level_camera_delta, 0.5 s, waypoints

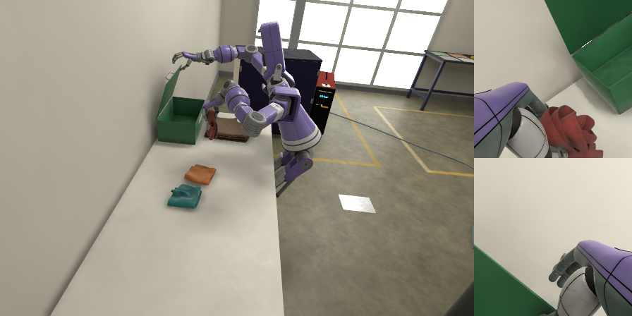R -341 595 1989, -70 68 -22, -65 -73 -20, 49, tips 15 15 124, 21 79 125, 4 79 125, -12 80 122. L -86 728 1499, 0 100 0, 100 0 -5, 13, tips 15 -26 125, 22 -55 125, 3 -53 126, -13 -49 122. Base. Camera 991, 5 54 84, 100 -9 0

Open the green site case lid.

R475493503500500500500t500500501i500500500m500500500r500500500 L500500500500500500487t501480495i499509497m501507496r500502499 B500500500
